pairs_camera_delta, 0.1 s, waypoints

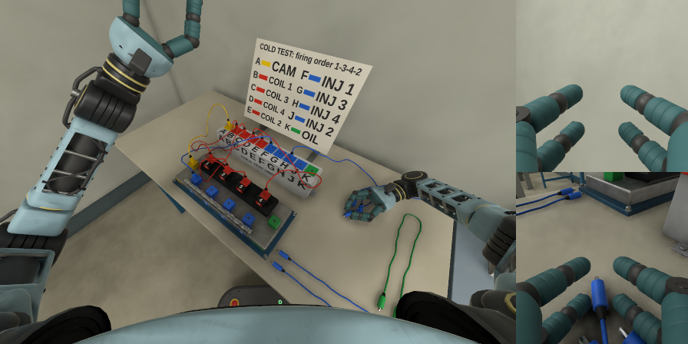R 325 133 596, -90 42 12, -28 -76 59, 18, tips 18 -17 131, 19 17 131, -19 17 131, -19 -18 131. L -119 -273 258, 65 -73 -19, 60 34 73, 30, tips 19 23 131, 19 -24 131, -19 -24 131, -19 23 131. Base. Head -2 52. Camera 1399, 0 -61 -79

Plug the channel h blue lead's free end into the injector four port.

R: position x=+0 y=+0 z=+1 rotation rx=+0.1 ry=-0.3 rz=-0.5 grip=-2 thumb thumb_x=+0 thumb_y=+2 thumb_z=+0 index index_x=+0 index_y=-2 index_z=+0 middle middle_x=+0 middle_y=-3 middle_z=+0 ring ring_x=+0 ring_y=+4 ring_z=+0 | L: position x=+1 y=+0 z=+0 grip=+1 thumb thumb_x=+0 thumb_y=+1 thumb_z=+0 index index_x=+0 index_y=+0 index_z=+0 middle middle_x=+0 middle_y=+0 middle_z=+0 ring ring_x=+0 ring_y=+0 ring_z=+0 | base forward=+0 left=+0 turn_left=+0.0 | head pan=+0.8 tilt=+0.0
